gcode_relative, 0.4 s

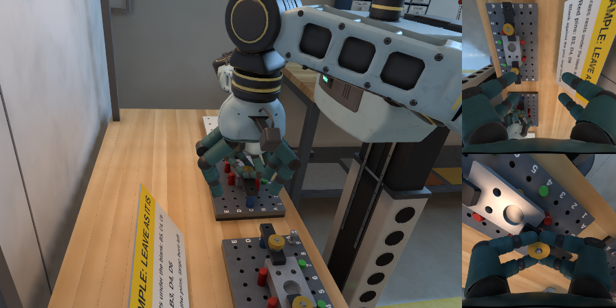R 312 22 71, 0 0 -100, -61 79 0, 0, tips 19 -9 108, 19 8 108, -19 8 108, -19 -8 108. L 403 301 251, 0 0 -100, 100 -1 0, 64, tips 19 40 124, 19 -39 124, -19 -40 124, -19 40 124. Base. Camera 513 667 516, -20 -84 -50, -98 18 9

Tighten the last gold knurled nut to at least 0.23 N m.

T1 G91 G1 X-0.2 Y-1.1 Z-0.2 A0.0 B0.1 C-8.3 S12.5
T1 M100 (thumb) 0.0 -9.6 2.6
T1 M100 (index) 0.0 12.1 4.3
T1 M100 (middle) 0.0 12.0 4.3
T1 M100 (ring) 0.0 -12.1 4.3
T2 G91 G1 X0.0 Y0.0 Z0.0 A0.0 B0.0 C0.0 S63.7
